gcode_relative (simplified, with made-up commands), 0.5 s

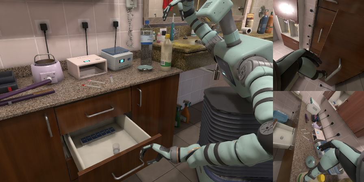R 456 -126 646, 0 0 -100, 100 0 0, 81, tips 13 -10 103, 18 89 104, 3 90 105. L 577 352 115, 69 7 -72, -68 39 -62, 22, tips 13 -22 105, 17 -57 105, 3 -56 105. Camera 560 899 673, 9 -91 -41, -100 -10 -1

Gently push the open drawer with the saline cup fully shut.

T1 G91 G1 X0.2 Y0.3 Z-0.1
T2 G91 G1 X28.2 Y-1.4 Z-47.0 A0.1 B-1.9 C-6.2 S21.8
